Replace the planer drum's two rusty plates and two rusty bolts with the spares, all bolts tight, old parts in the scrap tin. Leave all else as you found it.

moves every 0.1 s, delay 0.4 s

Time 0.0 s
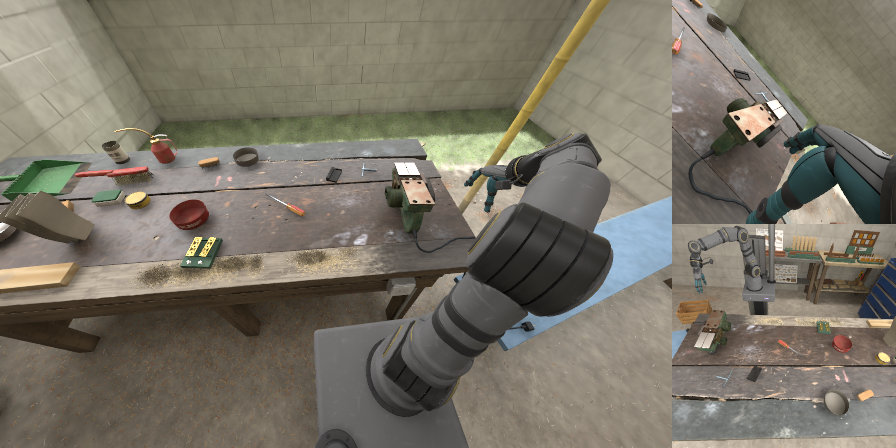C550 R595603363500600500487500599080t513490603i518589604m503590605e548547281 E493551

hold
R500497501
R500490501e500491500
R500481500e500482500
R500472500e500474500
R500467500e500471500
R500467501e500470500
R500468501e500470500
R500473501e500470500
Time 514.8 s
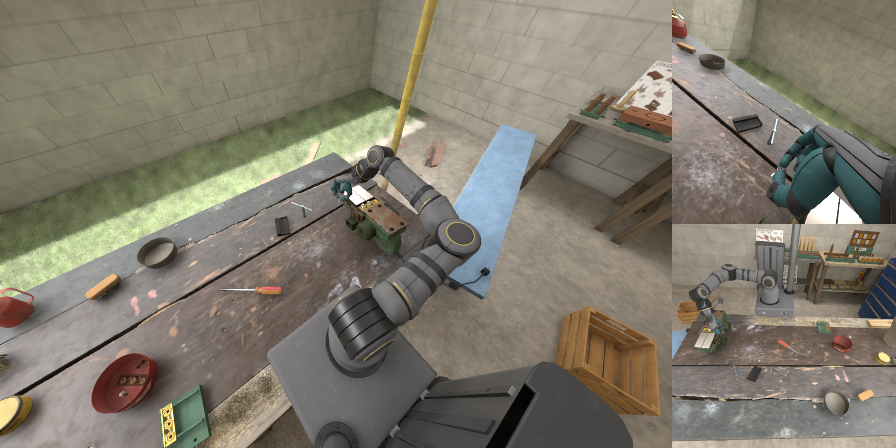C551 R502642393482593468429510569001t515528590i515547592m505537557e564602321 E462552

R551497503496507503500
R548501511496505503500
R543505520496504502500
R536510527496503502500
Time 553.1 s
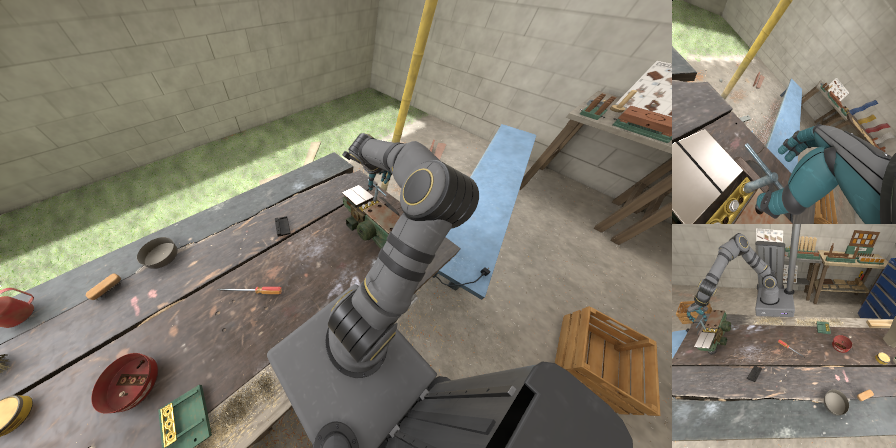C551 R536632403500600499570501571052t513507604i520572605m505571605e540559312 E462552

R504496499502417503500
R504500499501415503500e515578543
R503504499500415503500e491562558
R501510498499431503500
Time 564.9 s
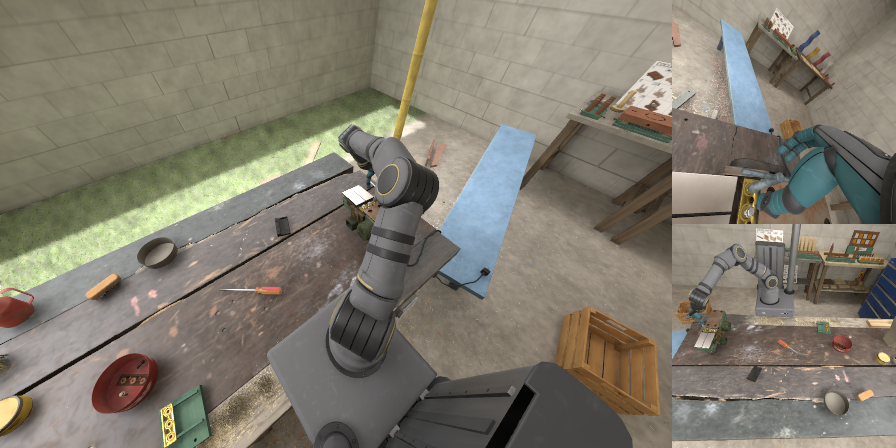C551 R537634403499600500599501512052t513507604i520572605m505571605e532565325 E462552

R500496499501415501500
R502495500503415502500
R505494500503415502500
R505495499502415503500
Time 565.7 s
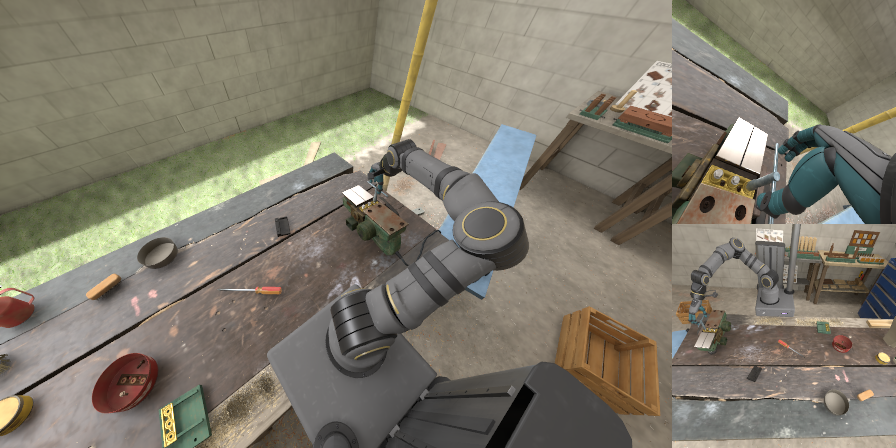C551 R534632402502600498468503595052t513507604i520572605m505571605e563574304 E462552

R498515498499499502500
R498510500499536501500
R498504501500563500500e519469452
R497501501500577501500e508448449
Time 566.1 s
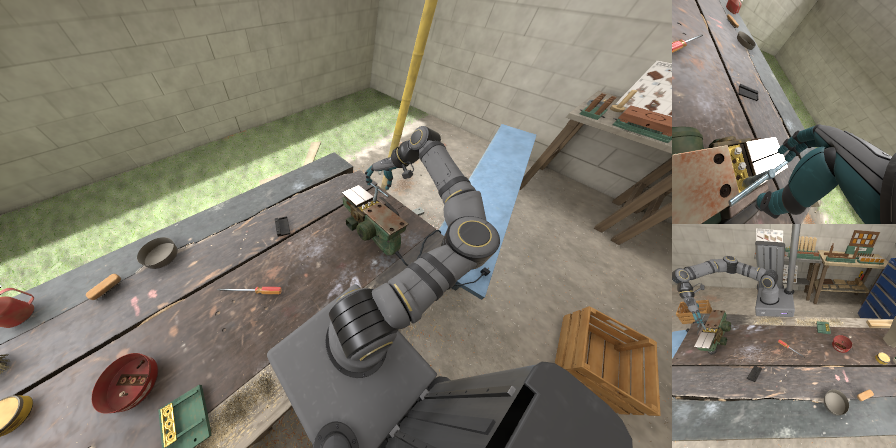C551 R536632402502600501408502539052t513507604i520572605m505571605e565595317 E462552

R496500501501582501500
R496501501501583502500e458411474
R497503501502582502500e432409493
R499502501502581501500
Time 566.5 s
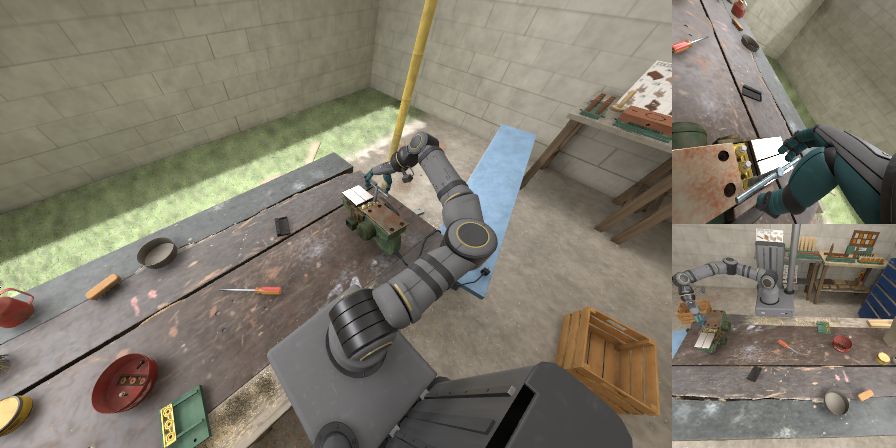C551 R536635402502600500415502552052t513507604i520572605m505571605e567594313 E462552

R501499502503582500500e420446520
R503495504503584499500
R504493505504586498500e452496539
R503493505504587497500e465514548
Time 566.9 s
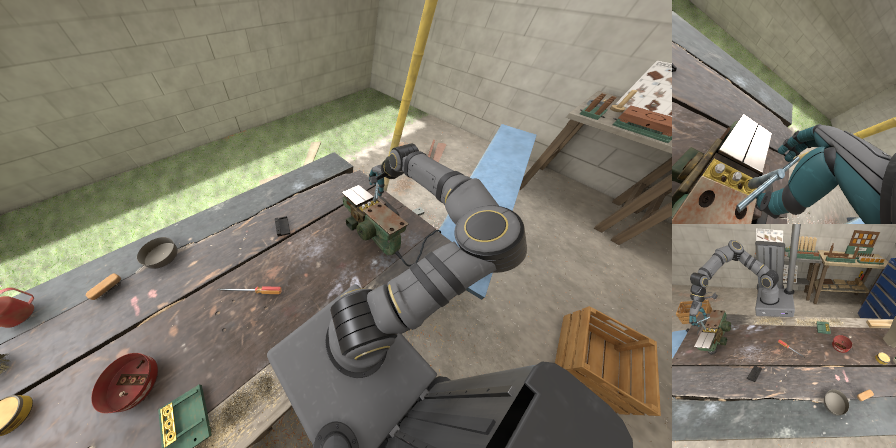C551 R535636402501600497483503598052t513507604i520572605m505571605e559570304 E462552

R502495503502587497500e473529555
R502497501501587497500e475540558
R501499500500586498500
R500500498499586498500
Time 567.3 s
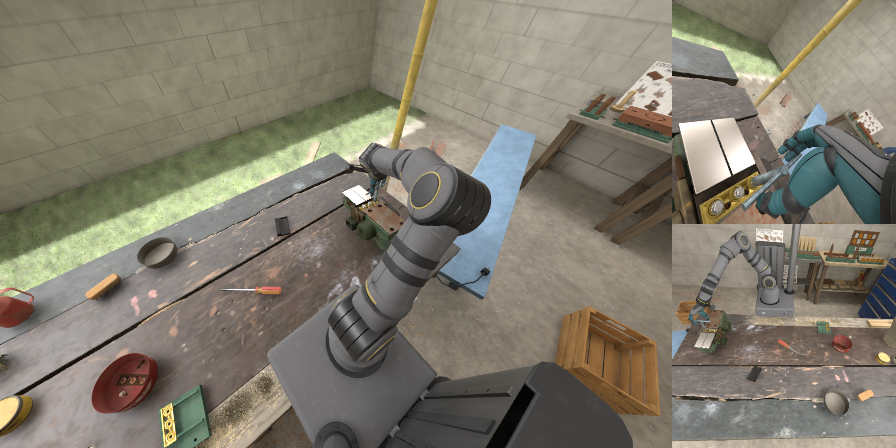C551 R535637402498600497562503578052t513507604i520572605m505571605e539558311 E462552

R499500497499570498500
R498501497498546498500
hold
R498500499499509499500
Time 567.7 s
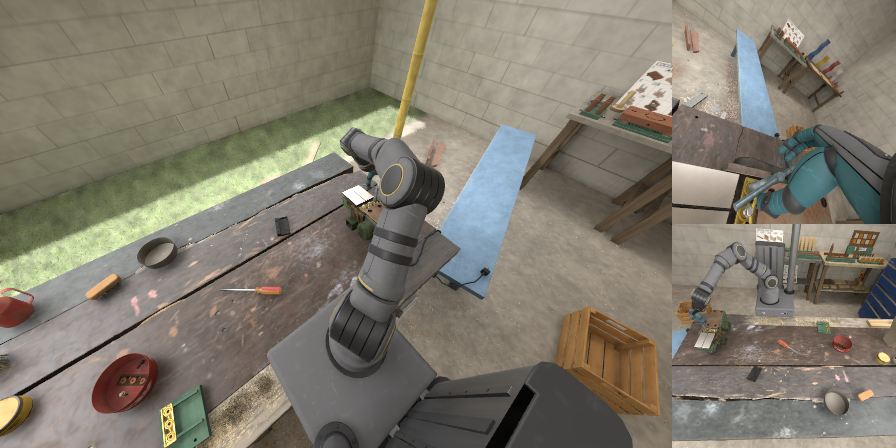C551 R537636403498600501600502500052t513507604i520572605m505571605e531568327 E462552

hold
hold
hold
hold
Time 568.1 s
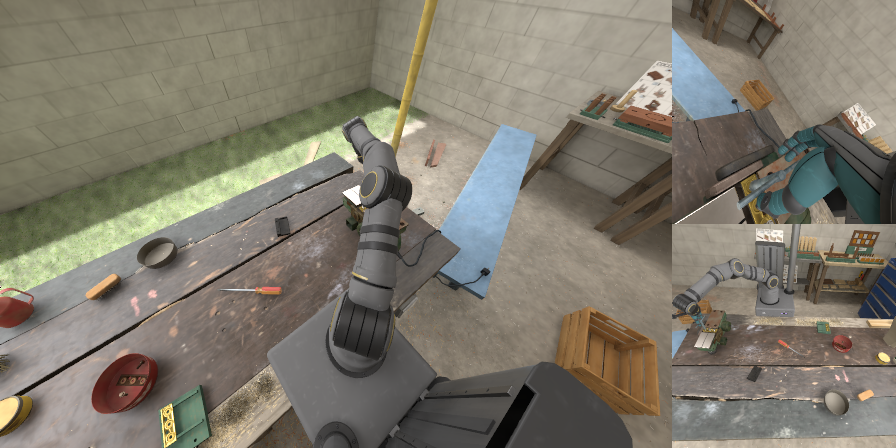C551 R537636403500600500583500444052t513507604i520572605m505571605e525581338 E462552

R499499501500476500500e511479484
R499498501500451501500
R498495500500429500500
R497492499500420500500e523442444
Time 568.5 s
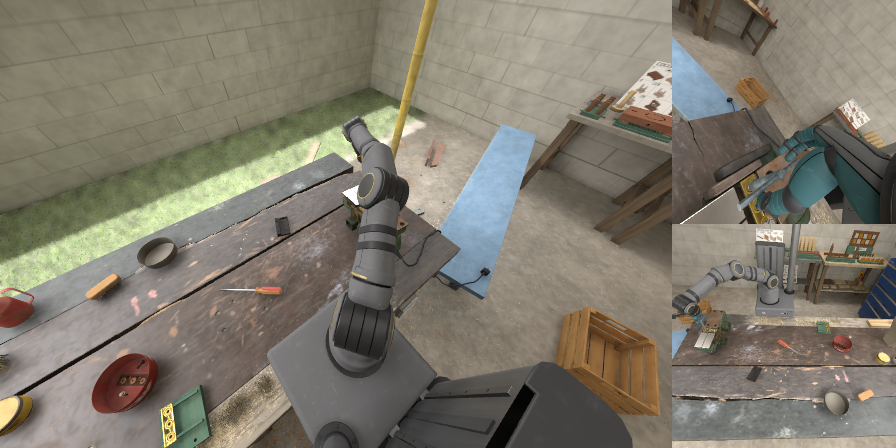C551 R537636403500600500581499441052t513507604i520572605m505571605e524582339 E462552

R496491498500416500500e522448439
R495491497500415500500e522457438
R495492496500415500500e522467440
R496493496500415500500e528480446
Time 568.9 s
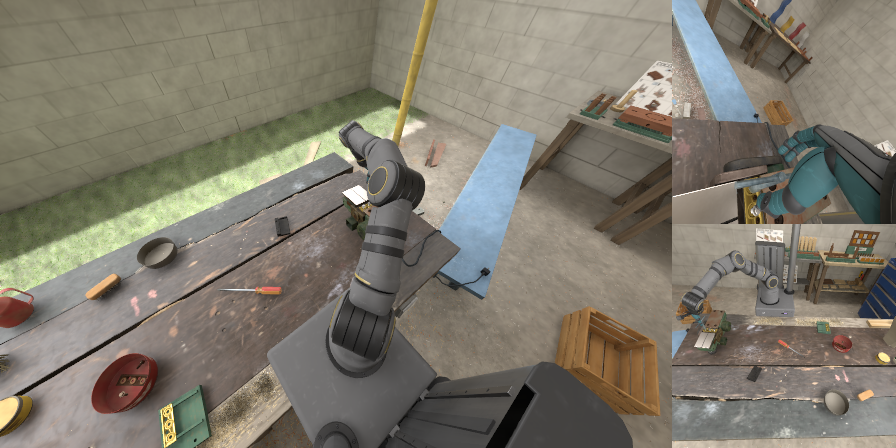C551 R537635403500600500599500484052t513507604i520572605m505571605e528573333 E462552

R497496496500415500500e544500455
R498497497500415500500e567527466
R500497499502415501500
R503494500503415501500
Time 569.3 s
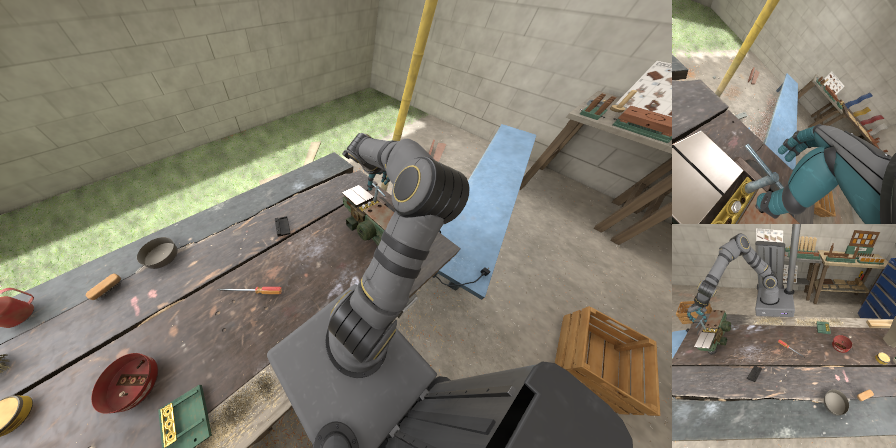C551 R536633403499600499575501566052t513507604i520572605m505571605e535559315 E462552

R505494500503416502500
R505496500502415503500
R504501499501415503500e513577548
R502506498500418504500e491562558
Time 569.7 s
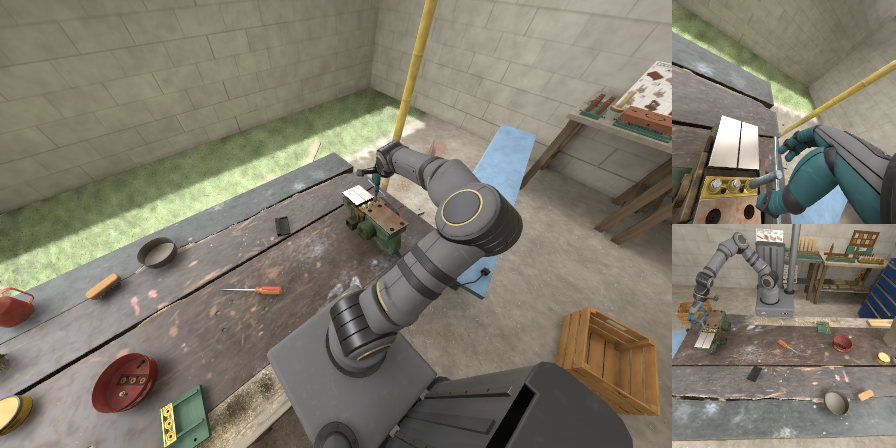C551 R534633401501600496496504600052t513507604i520572605m505571605e551562304 E462552

R501512498499438504500
R499516498499466503500
R498514499499507502500
R498509499499542500500
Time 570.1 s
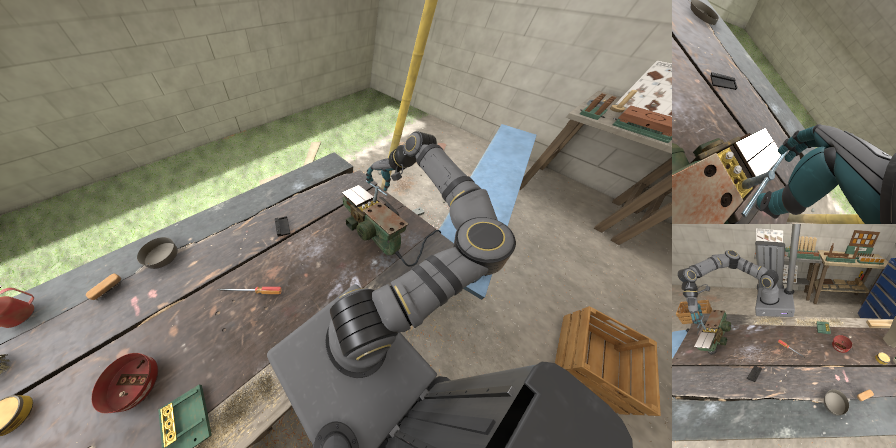C551 R536631402503600500421502561052t513507604i520572605m505571605e567587309 E462552

R498503500499567500500
R497501500500579501500e503441450
R497501501501582502500
R496503501501582502500
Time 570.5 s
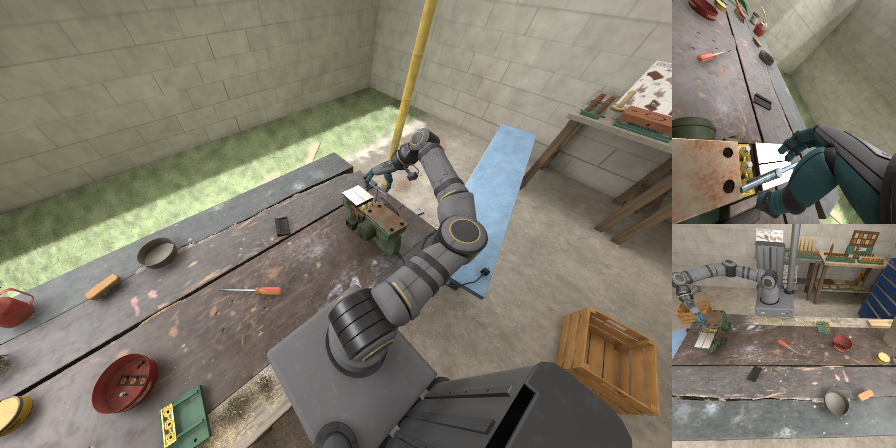C551 R536635401501600500406500533052t513507604i520572605m505571605e564597319 E462552

R497503501502581502500e425410497
R499501501502582501500
R502497503503583500500e421453522
R503494504504585499500
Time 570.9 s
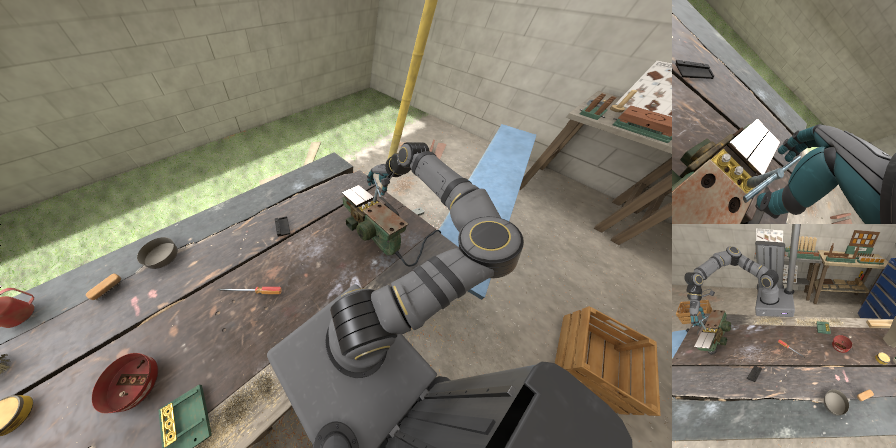C551 R535635402502600498457502590052t513507604i520572605m505571605e567583306 E462552

R504493505504586498500e457502541
R503494505503587497500e469519550
R503496503502587497500e475532556
R502498501500587497500e476544559
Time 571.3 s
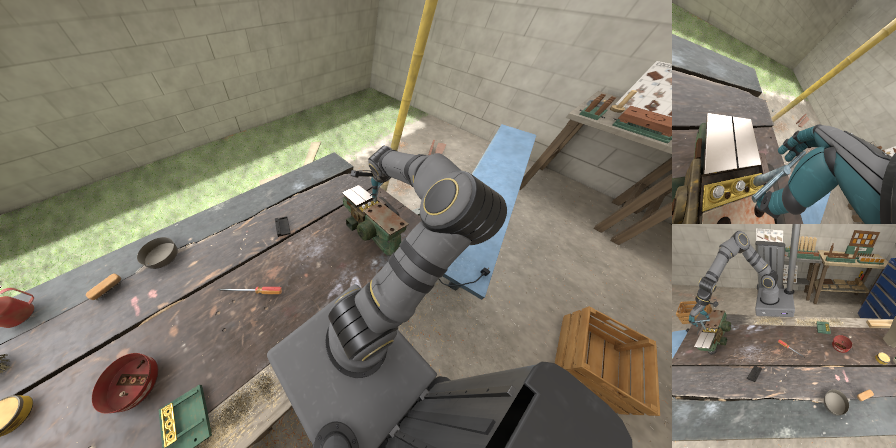C551 R535638402499600496538504592052t513507604i520572605m505571605e545559307 E462552

R501499499500586498500
R500500498499584498500
R498500497499566498500
R498500497498540498500
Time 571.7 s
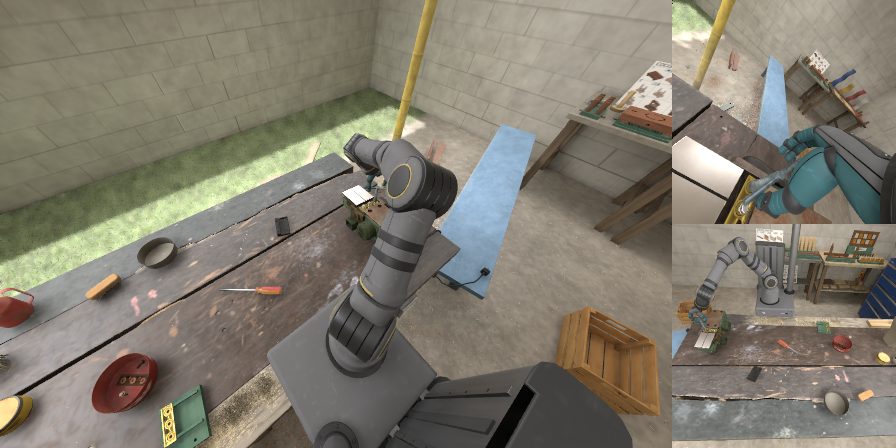C551 R536636403498600500596502529052t513507604i520572605m505571605e534561320 E462552

R497500498499500499500
R498499500499464499500e511472479
R498496500500437500500
R497493500500423500500
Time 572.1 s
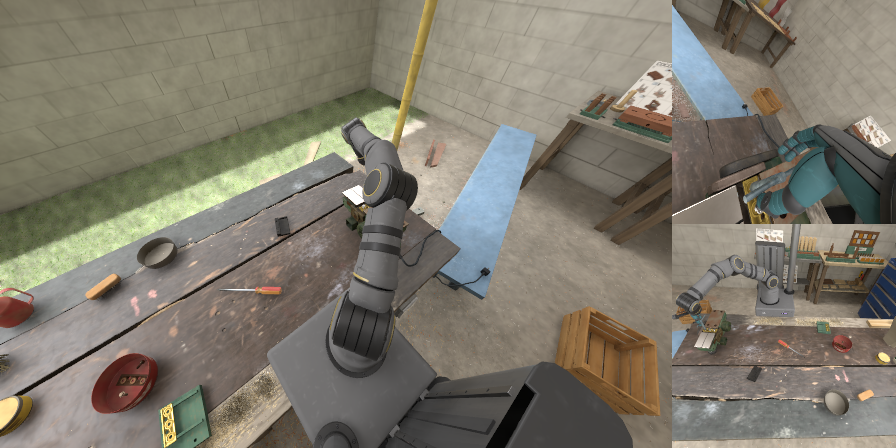C551 R537636403499600501587501450052t513507604i520572605m505571605e526577335 E462552

R496491499500417500500e521447440
R495490497500415499500e520455438
R495491497500415499500e521465440
R496493496500415499500e525476445
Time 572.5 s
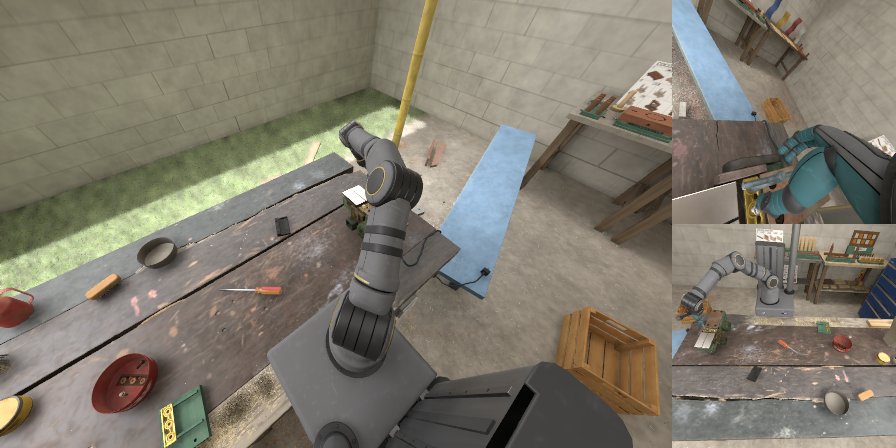C551 R537635403500600500598500480052t513507604i520572605m505571605e527573333 E462552

R496496496499415500500e539494454
R498498497500415500500e562519464
R500497499501415501500
R502494500503415502500
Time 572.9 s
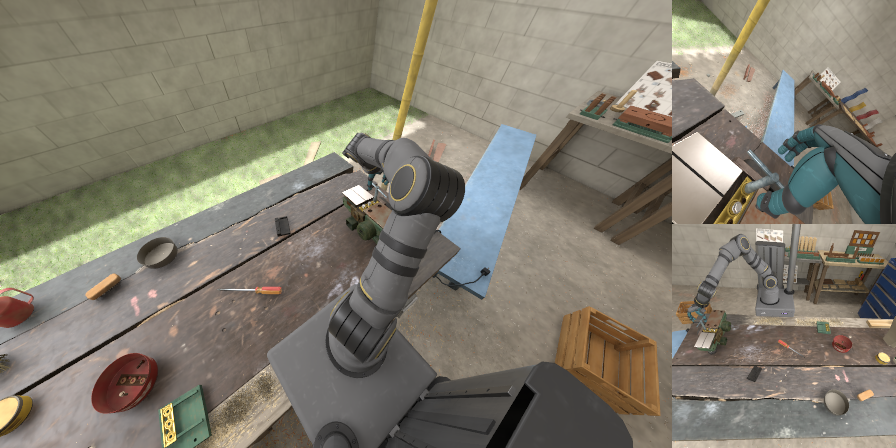C551 R536633403500600499578501563052t513507604i520572605m505571605e534559316 E462552

R504493500503415503500
R505494500503415503500
R505499499501415503500e521583541
R504504499500416503500
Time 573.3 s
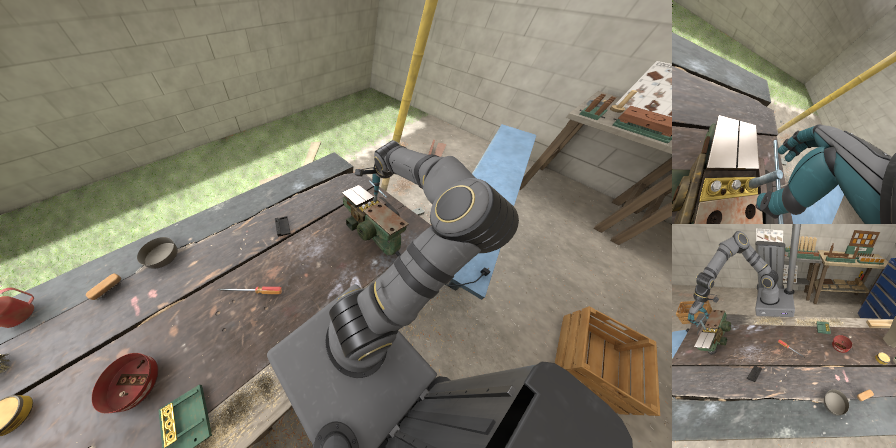C551 R534634401502600496500504600052t513507604i520572605m505571605e549560304 E462552

R502511498499434503500
R500516498499457503500
R498515498
hold
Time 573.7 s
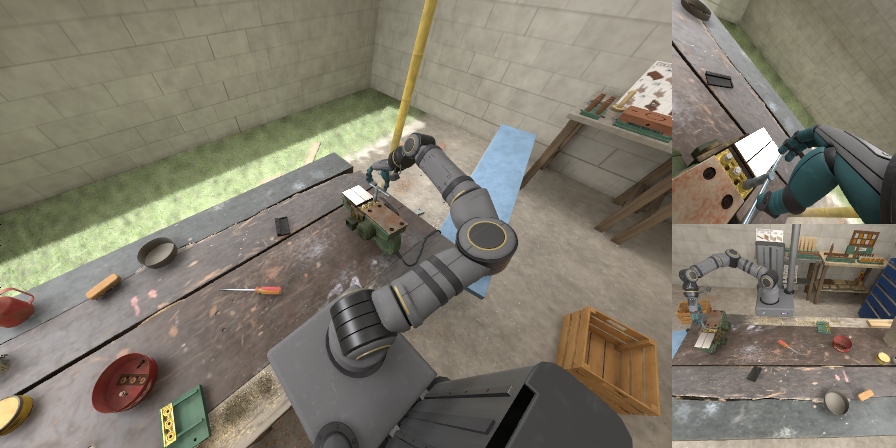C551 R535631402503600500424502564052t513507604i520572605m505571605e567586308 E462552

R499505499
hold
hold
hold
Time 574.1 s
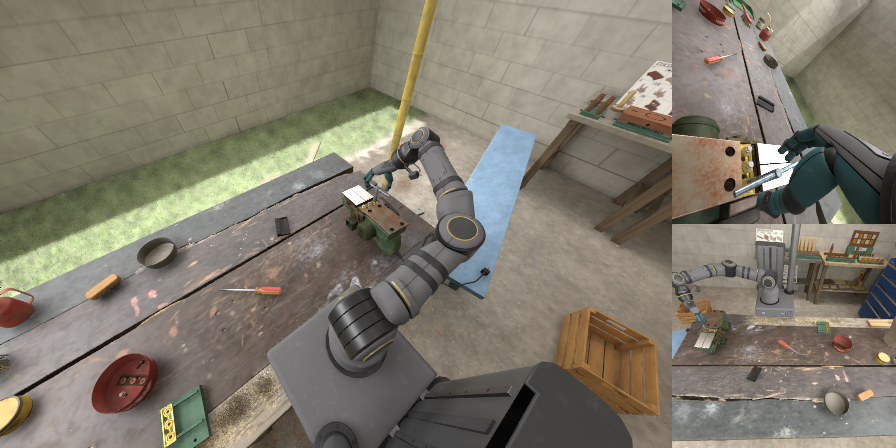C551 R536635401501600501403500523052t513507604i520572605m505571605e563597320 E462552

R499500501500525500500
R498499502500550500500e521481459
R498499501500571500500
R497499501501580501500
R496500501501582501500
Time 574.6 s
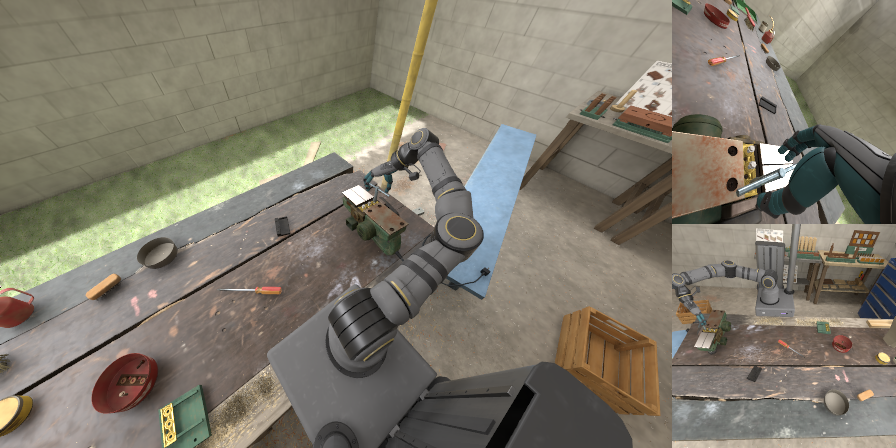C551 R536636401500600500402500521052t513507604i520572605m505571605e563597321 E462552

R496502501502582501500e447407479
R497503501502581501500e422410497
R499501501502581501500
R501497502503582500500
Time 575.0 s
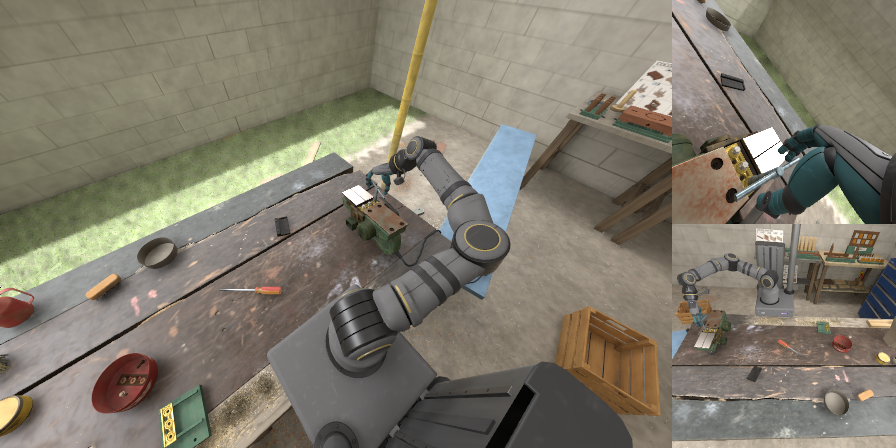C551 R536636402502600499430502572052t513507604i520572605m505571605e568588309 E462552

R503493504504584499500e437479531
R503492505504586498500e457501540
R503493505503587497500e470519549
R502496503502587497500e476532555
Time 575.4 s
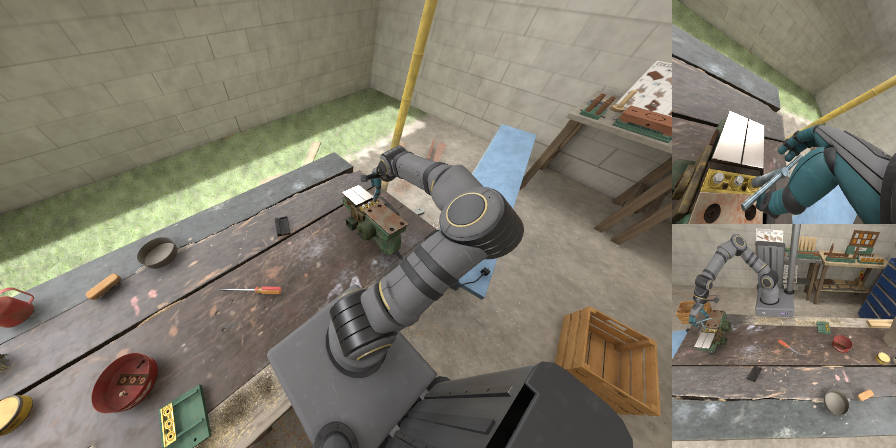C551 R535637402501600496507504600052t513507604i520572605m505571605e550562305 E462552

R501498501500586497500e477543558
R501500499499586497500
R500500498499584498500
R499501497499565498500
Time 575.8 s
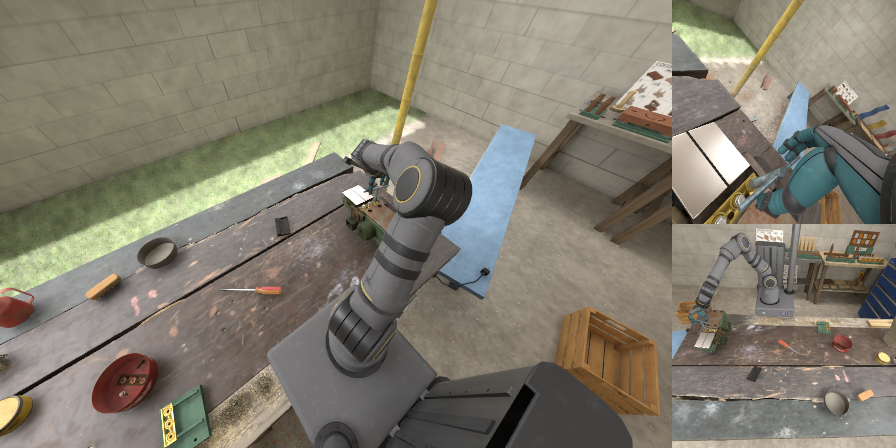C551 R536636403497600499581503558052t513507604i520572605m505571605e534559316 E462552

hold
R497500498499500499500e500502501
R497499500499463499500e511472478
R498496500500437500500
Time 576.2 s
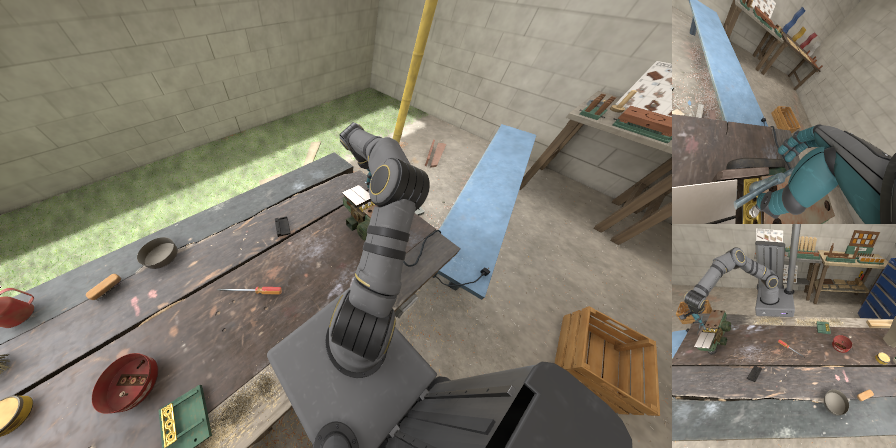C551 R537636403498600501596502473052t513507604i520572605m505571605e528572332 E462552

R497493500500422500500
R496490498500417500500e518446440
R496490498500415499500e518454438
R496491497500415499500e519464440
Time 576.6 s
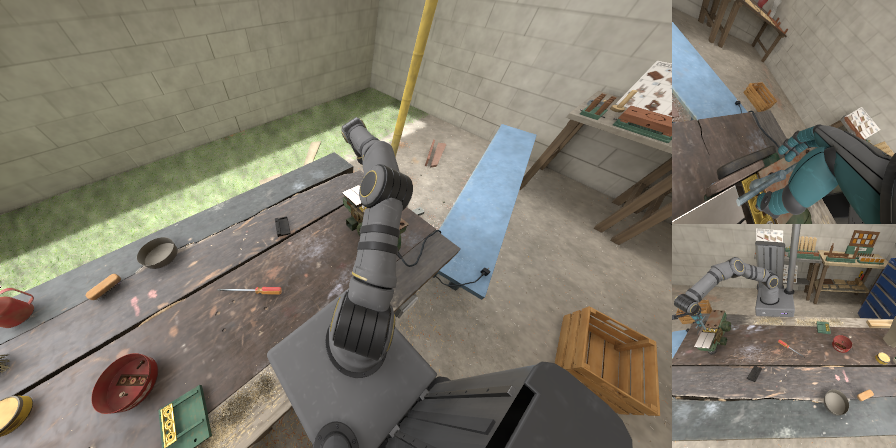C551 R537636403500600500589500454052t513507604i520572605m505571605e526577336 E462552

R496493496500415499500e524476446
R496496496500415500500e538493454
R497498497500415500500e562518464
R500497498501415501500
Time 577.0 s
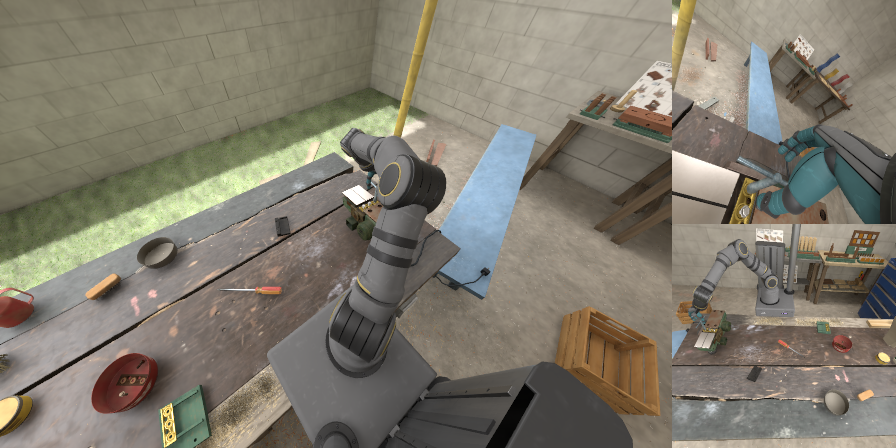C551 R536634403499600500594501534052t513507604i520572605m505571605e532561320 E462552

R502495500503415501500
R505492500503415502500
R505494500503415503500
R505498499501415503500e523584542
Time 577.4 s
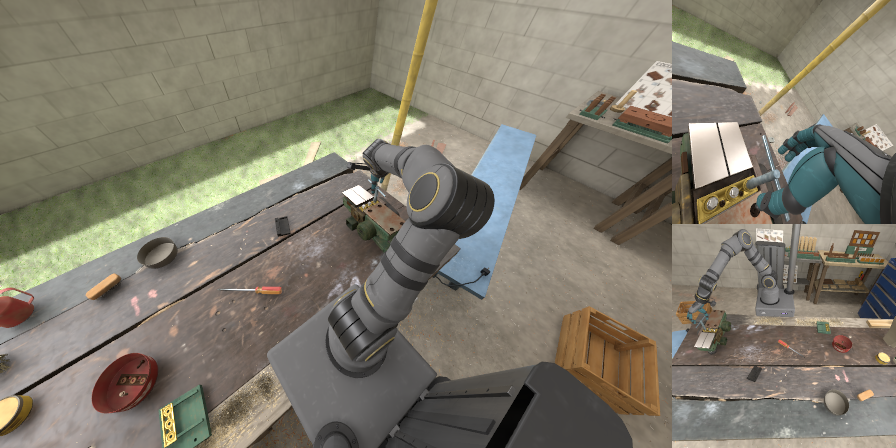C551 R535633402500600497533503594052t513507604i520572605m505571605e541556306 E462552

R503504499500416504500
R502511498499434504500
R500516498
R499515498499499502500
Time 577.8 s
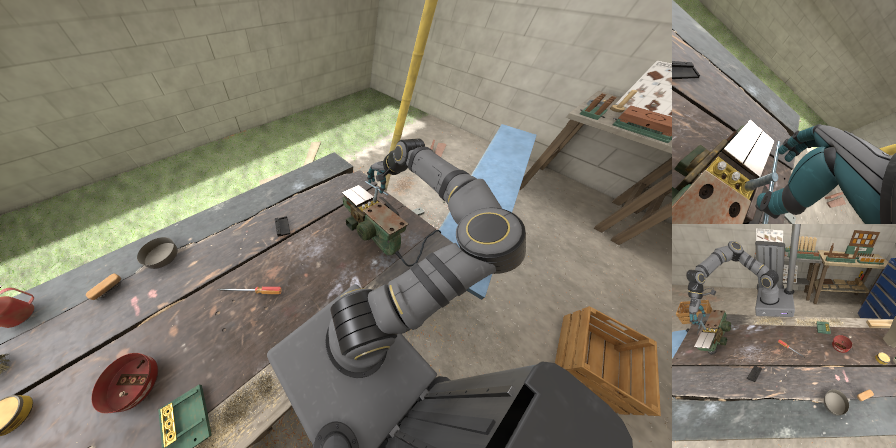C551 R535632402503600498448503586052t513507604i520572605m505571605e565579305 E462552

R498510499499536501500
R498504500500563500500e518467451
R497501501500577500500e505445449
R496501501501582501500
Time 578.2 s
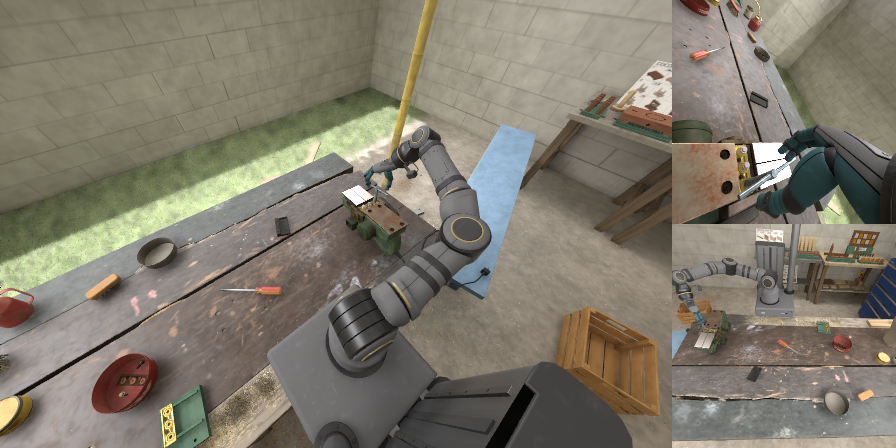C551 R536633401501600501404501529052t513507604i520572605m505571605e564595319 E462552

R496502501501583502500
R497503501502582501500e423408495
R499501501502582501500
R501497503503582500500
